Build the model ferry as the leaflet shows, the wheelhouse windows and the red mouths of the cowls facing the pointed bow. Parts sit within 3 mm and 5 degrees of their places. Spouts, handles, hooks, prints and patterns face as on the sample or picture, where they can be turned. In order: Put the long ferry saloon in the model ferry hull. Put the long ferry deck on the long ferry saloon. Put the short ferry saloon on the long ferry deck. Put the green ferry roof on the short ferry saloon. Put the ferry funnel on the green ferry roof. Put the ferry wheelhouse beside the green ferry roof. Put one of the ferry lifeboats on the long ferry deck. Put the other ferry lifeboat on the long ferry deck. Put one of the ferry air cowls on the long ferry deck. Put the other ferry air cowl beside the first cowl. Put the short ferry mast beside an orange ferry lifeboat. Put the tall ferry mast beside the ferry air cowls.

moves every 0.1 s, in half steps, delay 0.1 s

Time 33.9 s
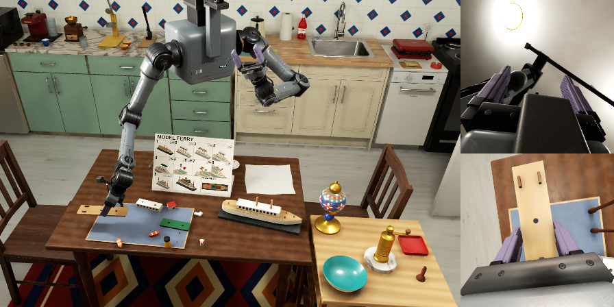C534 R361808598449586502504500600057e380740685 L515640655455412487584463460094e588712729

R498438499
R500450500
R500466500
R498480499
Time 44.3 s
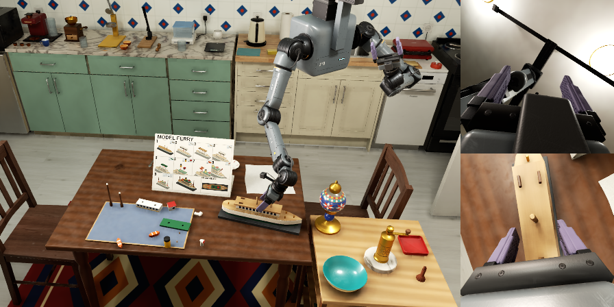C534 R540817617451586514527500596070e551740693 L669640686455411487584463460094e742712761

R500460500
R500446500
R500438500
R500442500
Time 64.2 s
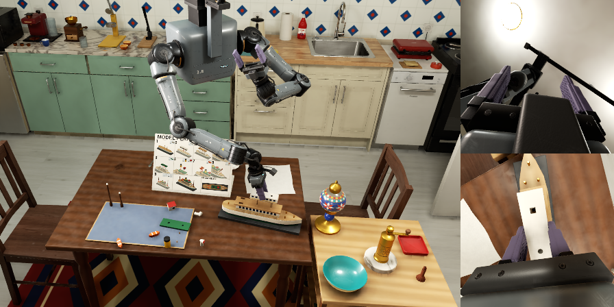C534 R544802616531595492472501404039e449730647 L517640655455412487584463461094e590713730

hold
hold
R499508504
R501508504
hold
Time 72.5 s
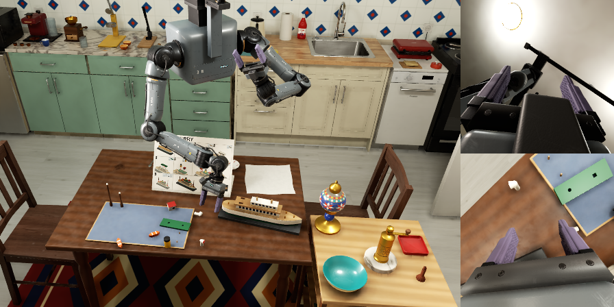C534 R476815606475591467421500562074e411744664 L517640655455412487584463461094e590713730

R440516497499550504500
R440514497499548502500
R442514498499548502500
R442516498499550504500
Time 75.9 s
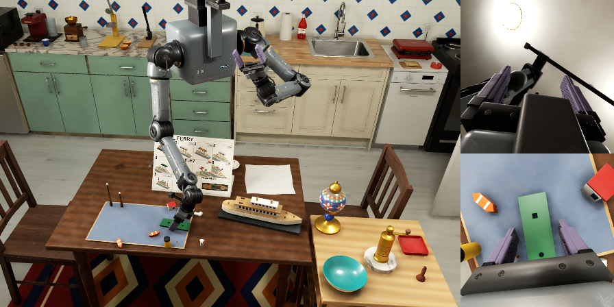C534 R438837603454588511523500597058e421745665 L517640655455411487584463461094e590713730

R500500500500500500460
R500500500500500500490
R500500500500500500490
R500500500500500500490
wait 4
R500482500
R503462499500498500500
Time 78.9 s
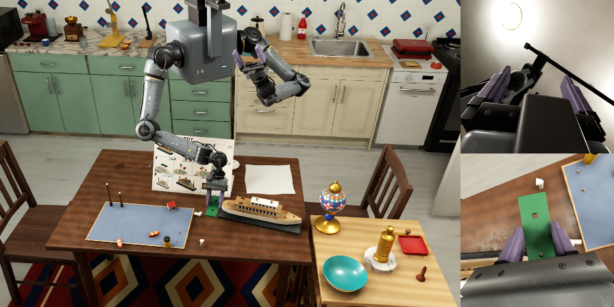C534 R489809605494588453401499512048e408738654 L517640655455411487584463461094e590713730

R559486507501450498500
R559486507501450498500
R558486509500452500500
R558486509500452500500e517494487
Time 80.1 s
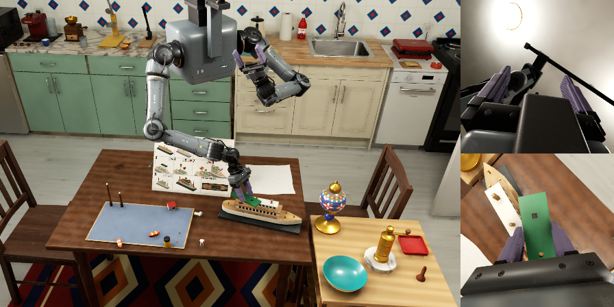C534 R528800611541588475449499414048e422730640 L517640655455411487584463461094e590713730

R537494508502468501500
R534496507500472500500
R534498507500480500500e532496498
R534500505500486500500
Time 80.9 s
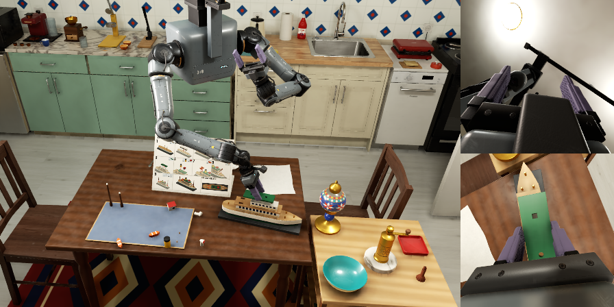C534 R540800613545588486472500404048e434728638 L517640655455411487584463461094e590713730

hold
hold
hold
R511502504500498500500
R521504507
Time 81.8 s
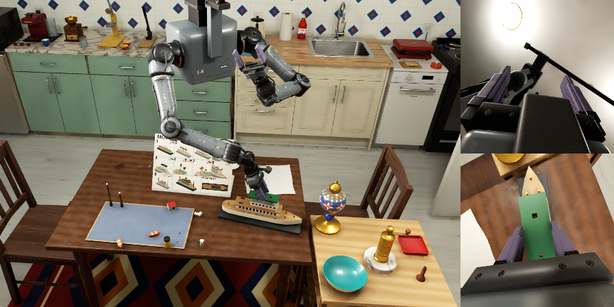C534 R546802615546588487473500404048e440727640 L517640655455411487584463461094e590713730

hold
hold
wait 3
R500502500502500501500
R500504500
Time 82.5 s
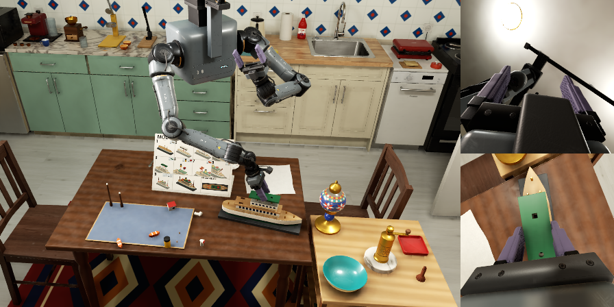C534 R546802615545588487473500404048e441727640 L517640655455411487584463461094e590713730

R501504498
R500508500
R500510500
R502510501
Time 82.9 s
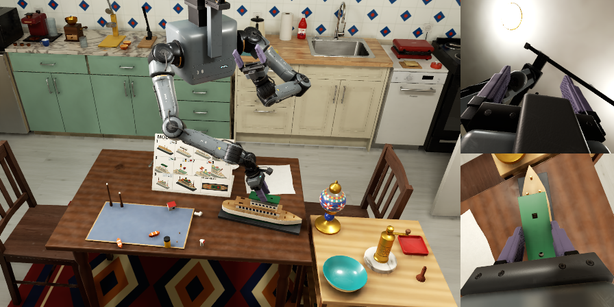C534 R546804615545588488473500404048e441727640 L517640655455411487584463461094e590713730

R500510500
R498510499
R498510499
R498510499
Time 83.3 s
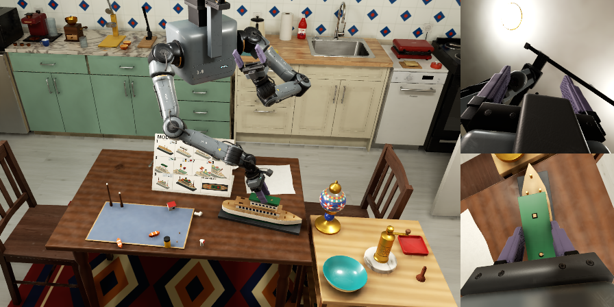C534 R546806615545588488473501404048e442728640 L517640655455412487584463461094e590713730

R500510500
R500510500
R500510500
R498510499
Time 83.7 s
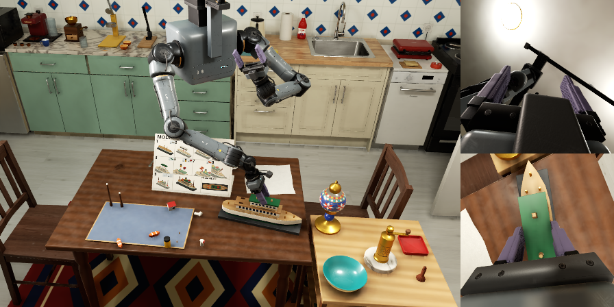C534 R546808615545588488472501404048e443728641 L517640655455411487584463461094e590713730

R497508501
hold
hold
R497504501501500503513
R497502501
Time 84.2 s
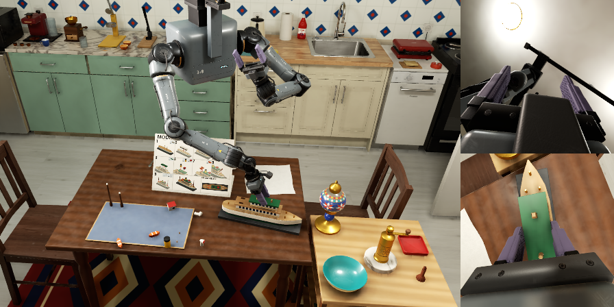C534 R546809615545588488472500404048e443728641 L517640655455412487584463461094e590713730

R497502501500500500500
hold
hold
hold
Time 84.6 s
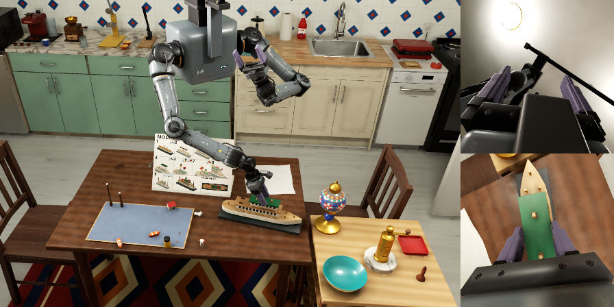C534 R546809615545588487472500404061e443728641 L517640655455411487584463461094e590713730

hold
hold
hold
R500482500
R499464497500500500490
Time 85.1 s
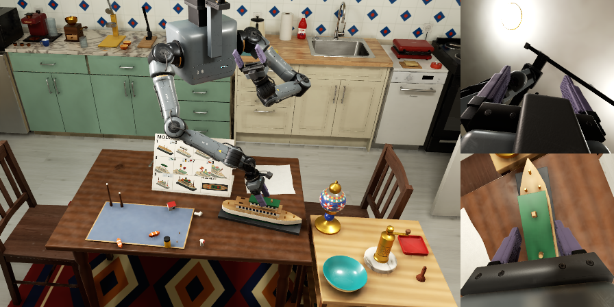C534 R546808615545588488473500404061e442728641 L517640655455412487584463461094e590713730

R480450489500504500500
R456448481500510500500e449502490
R428466470500516500500
R409488464500520500500
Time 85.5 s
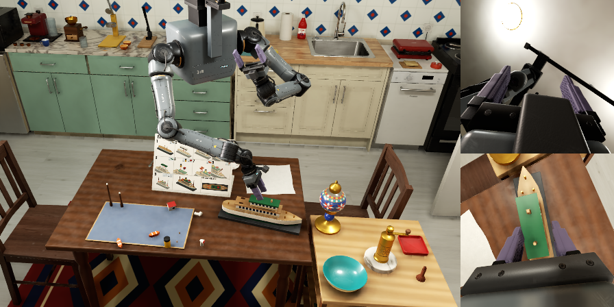C534 R534797610544588483464500407051e432728638 L517640655455412487584463461094e590712730

R402504459501520498500
R400514459499522497500
R400518459498522499500
R400520459500522500500e421496510
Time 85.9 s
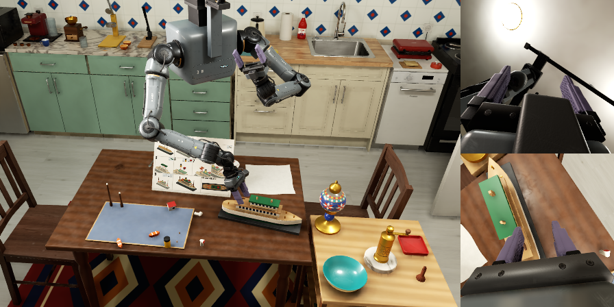C534 R515800602542588476451500413051e412727638 L517640655455412486584463461094e590712730

R400518457501522498500e424494513
R400520459499522497500e426488514
R402518459498520499500e433484512
R402518459498520499500
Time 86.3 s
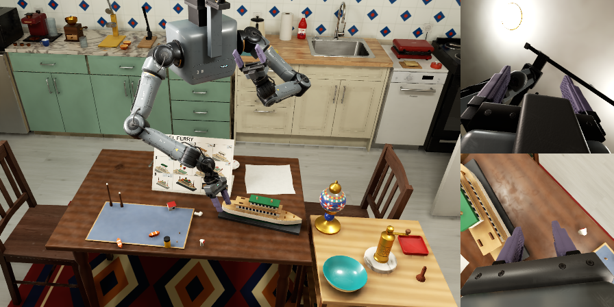C534 R493804593538587469437500422051e396725641 L517640655455412487584463461094e590712730

R402518459498522499500
R399520461498522499500
R399520461498522499500
R400518459500522500500
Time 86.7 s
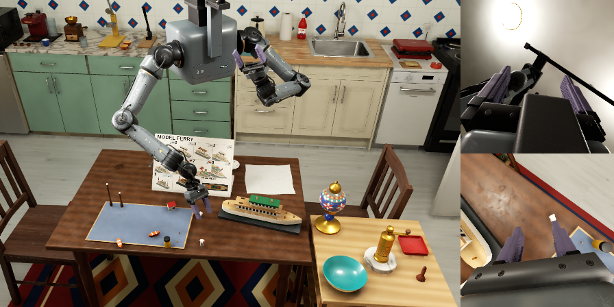C534 R470808584533587462425500434051e384720643 L517640655455412487584463461094e590712730

R402518459500520500500
R407520461498520499500
R416522468498518499500
R425524471498516499500
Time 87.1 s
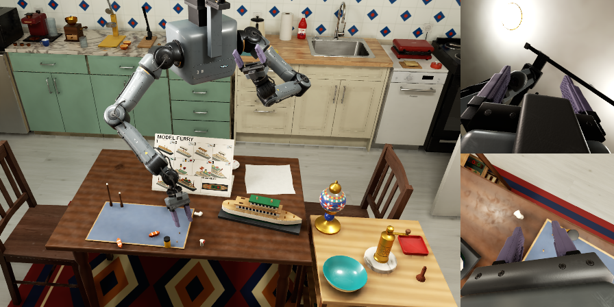C534 R448813575527586457415500447051e376716645 L517640655455412487584463461094e590712730

R435524474498514499500
R448524479500512500500
R461526485500508500500
R474524489
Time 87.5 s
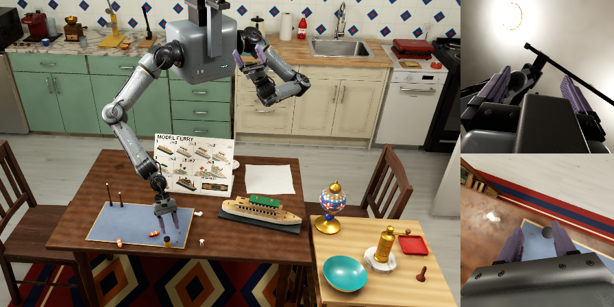C534 R437819570524586455411500454051e375716646 L517640655455412487584463461094e590712730

R483522494500502500500
R491516495
hold
hold
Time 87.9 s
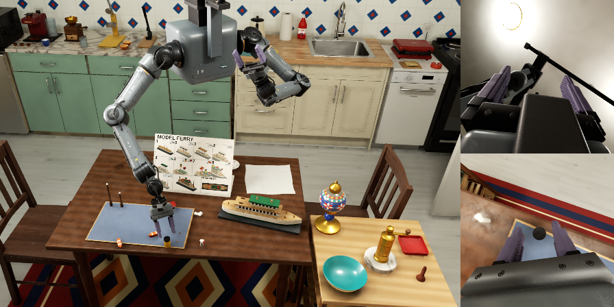C534 R435821569523586454411500455051e376717646 L517640655455411487584463461094e590712730

hold
R497520503
R497538503
R499544504
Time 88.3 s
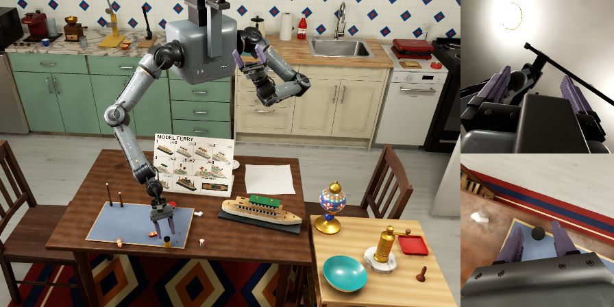C534 R435825570523586455411500455051e378720647 L517640655455411487584463461094e590713730

R500540500
R500530500
R500518500
R498508499
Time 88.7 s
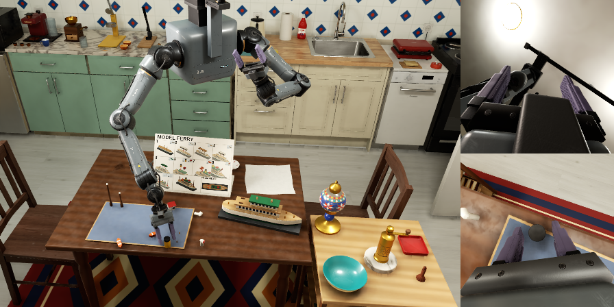C534 R435832570523586454411500455051e383723647 L517640655455411487584463461094e590712730

hold
hold
R502500501500502500460
R500500500500502500460
R500500500500500500460
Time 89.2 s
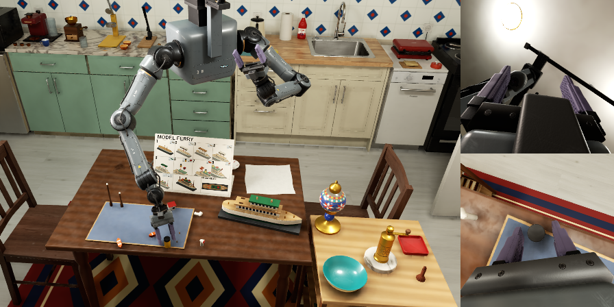C534 R435832570523586454411500455051e383723647 L517640655455411487584463461094e590712730

hold
hold
R500500500500500500461
hold
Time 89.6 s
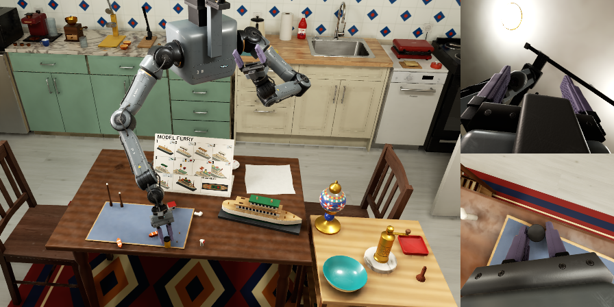C534 R435832570523586454411500455027e383723647 L517640655455411487584463461094e590712730

hold
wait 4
R500482500
R504464501
R524450510500496500500e473482504
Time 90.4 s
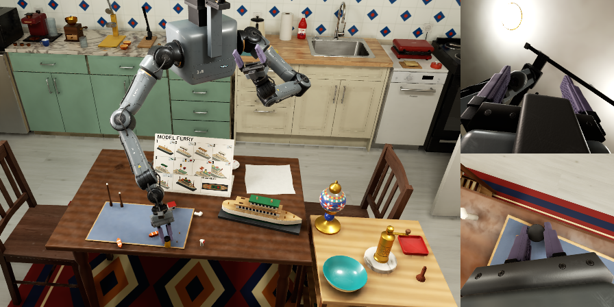C534 R435830570523586454411500455026e380721647 L517640655455412487584463461094e590712730

R549446522500492500500
R573452534500488500500
R590460540500486500500
R600466543500486500500
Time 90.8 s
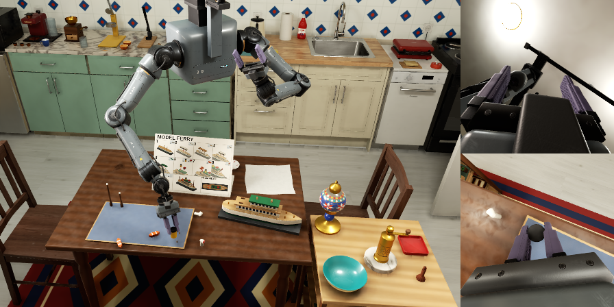C534 R450818577527586456415500448026e378719647 L517640655455411487584463461094e590712730

R601470546500486500500
R598474547500484500500
R599474545500484500500
R599474545500484500500
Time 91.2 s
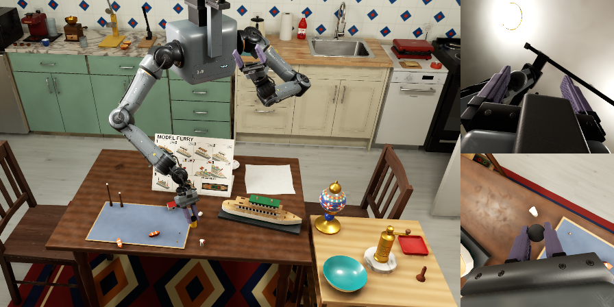C534 R469812586531586459420499440026e385723646 L517640655455411487584463461094e590712730

R601472546501484498500
R599474545501484498500
R599474545500486500500e556526497
R599472545502486501500e561526499
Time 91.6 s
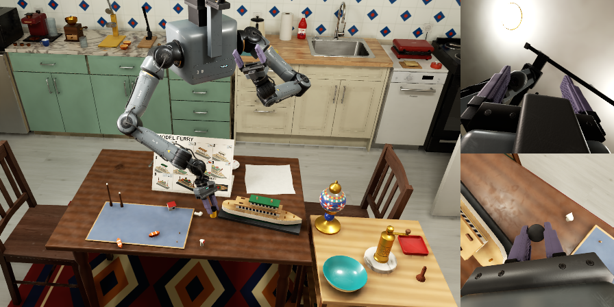C534 R491807596536586463428500430026e395728644 L517640655456411487584463461094e590713730

R598472547502484501500
R595474544500484500500
R593476543500486500500
R586478541500488500500
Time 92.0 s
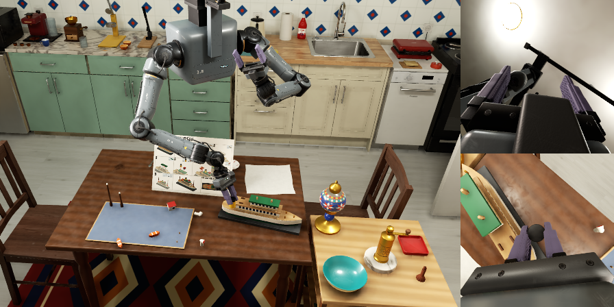C534 R513801606540586468437500423026e410732643 L517640655455411487584463461094e590713730

R578480538500488500500
R565486532500490500500
R559490526500492500500e548508507
R548496522500494500500
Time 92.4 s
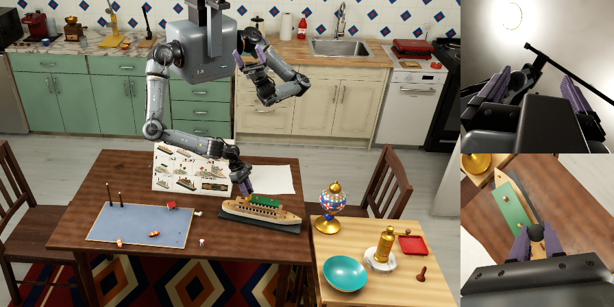C534 R529797614542586471443500418026e423733644 L517640655455411487584463461094e590713730

R536500518
R523506512
R515508507
hold
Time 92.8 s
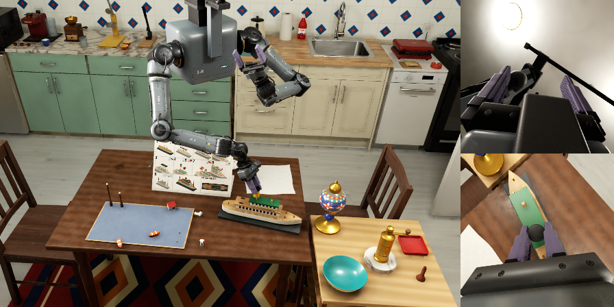C534 R537797617542586472445500417026e428734645 L517640655455411487584463461094e590713730

hold
R500500500
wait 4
R500504500500498500500
R497506501
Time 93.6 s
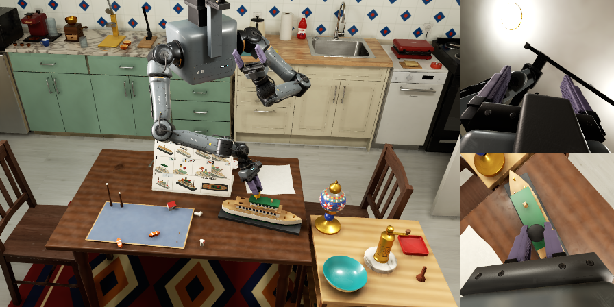C534 R537798618543586472445500416026e428733645 L517640655455411487584463461094e590713730

R498508499
R500510500
R500510500
R500510500
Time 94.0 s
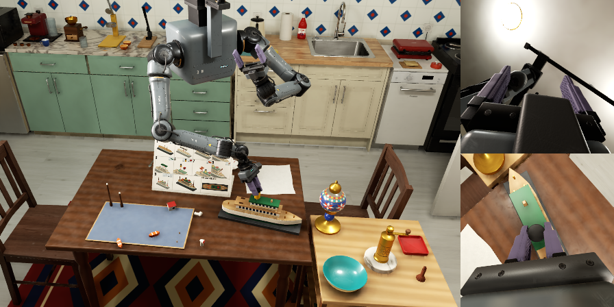C534 R537800618543586472446500416026e428734645 L517640655455411487584463461094e590713730

R500512500
R500512500
R500510500
R500508500
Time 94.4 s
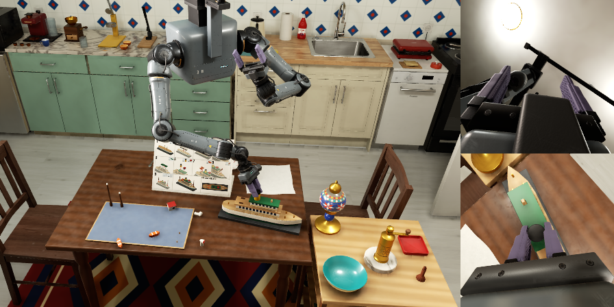C534 R537802618543586472446500416026e428734645 L517640655455411487584463461094e590712730

R500500500
R500500500500500500500
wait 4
R500500500500500500513
hold
hold
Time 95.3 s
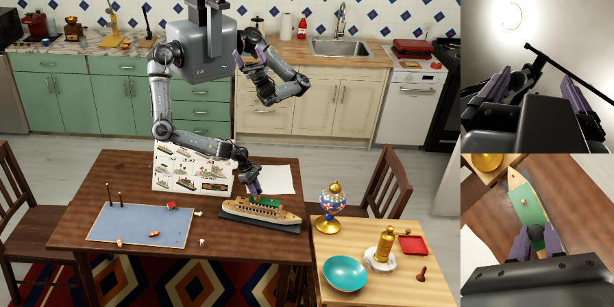C534 R537802618543586472446500416026e428734645 L517640655455411487584463461094e590713730

hold
hold
hold
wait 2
R500484500
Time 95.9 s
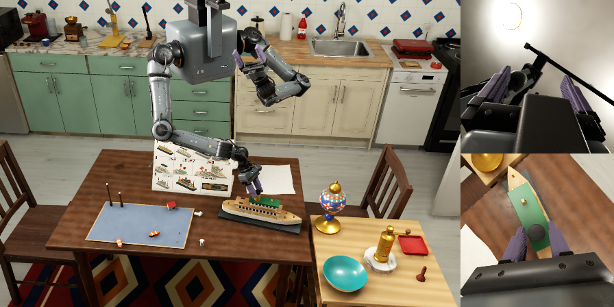C534 R537802618543586472446500416039e428734645 L517640655455411487584463461094e590713730

R498466499
R487452500
R472450503500496500522
R442474510502486501500
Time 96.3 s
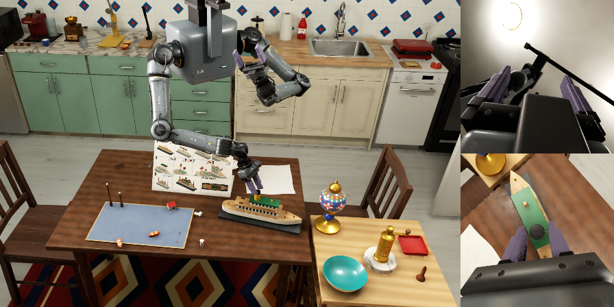C534 R534792618544586472447500415039e424733644 L517640655455412487584463461094e590712730

R413502514501478503500
R400522516501474503500
R402530516501472503500e406482503
R406532516501472503500
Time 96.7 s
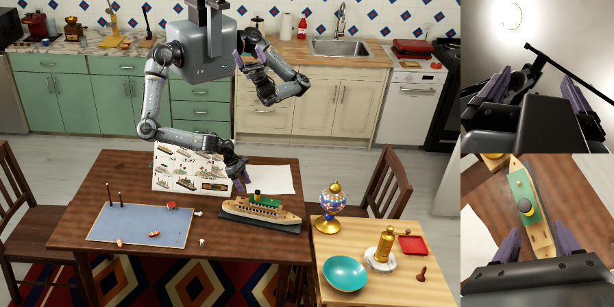C534 R516795621546586480461500408061e404730643 L517640655455412487584463461094e590712730

R406534516501474503500
R405536515501474503500
R405536515501472503500
R405534515501472503500
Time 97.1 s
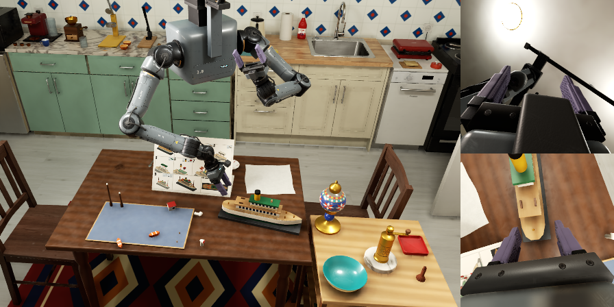C534 R495802624547588490481500402061e387723644 L517640655455412487584463461094e590712730

R403534515501474503500
R403534515501474503500
R404534517499474502500
R405534515499474502500
